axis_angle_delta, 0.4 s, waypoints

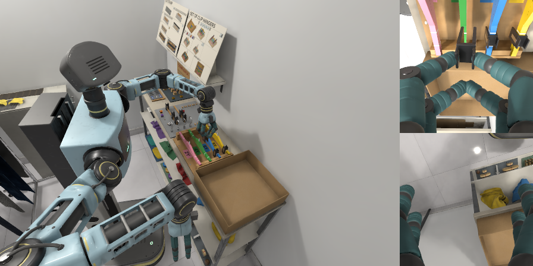R 290 -376 214, 0 0 -100, 0 100 0, 112, tips 19 -66 131, 19 66 131, -19 66 131, -19 -66 131. L 499 96 184, 7 -25 -97, 96 27 0, 13, tips 18 13 129, 19 -16 131, -19 -4 126, -19 4 126. Base. Camera 260 -618 874, 20 71 -67, 98 -20 7

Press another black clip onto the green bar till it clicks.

right position: 0.0 0.0 0.0
left position: 0.6 -4.7 -4.2; rotation: -0.81 -0.57 0.15 0.5; gripper: 0.0; thumb: 0.0 -3.8 -2.8; index: 0.0 5.2 -6.0; middle: 0.0 4.1 -4.5; ring: 0.0 -4.1 -4.6
base: 0.0 0.0 0.0
